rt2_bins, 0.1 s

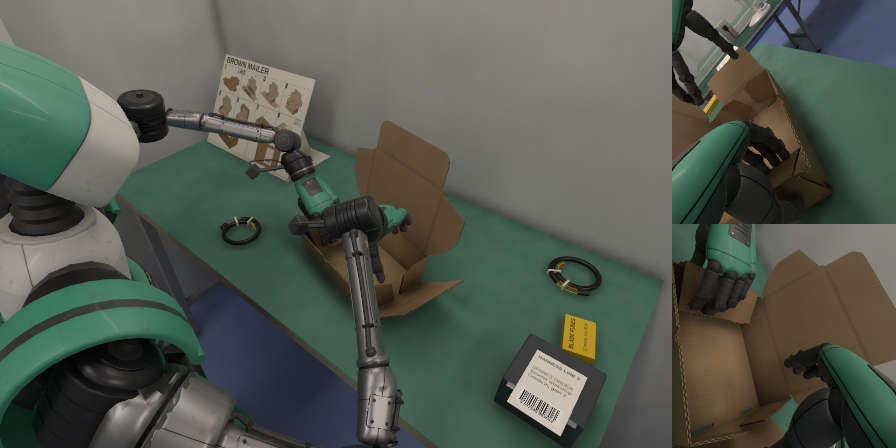R 528 -110 137, 26 -11 -96, 74 66 12, 96, tips 15 -12 123, 22 106 124, 4 106 126, -13 107 122, -28 105 102. L 506 96 53, 6 -5 -100, 4 100 -5, 44, tips 16 -20 124, 21 -78 125, 4 -79 125, -13 -74 122, -28 -76 109. Base. Camera 150 -533 668, 42 65 -63, 82 -57 -5

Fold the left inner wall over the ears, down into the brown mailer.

0 127 128 128 132 130 114 0 128 128 128 128 128 128 128 128 128 128 128 128 128 128 128 128 128 128 128 128 128 178 128 128 128 128 128 128 128 128 128 128 128 128 128 128 128 128 128 128
